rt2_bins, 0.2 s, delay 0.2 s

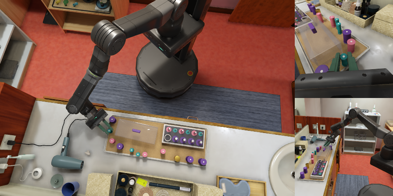R 702 216 52, -4 85 -53, 100 5 0, 19. Camera 621 437 1073, -18 -21 -96, -74 67 0

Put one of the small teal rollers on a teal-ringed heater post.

0 128 128 145 129 128 128 220
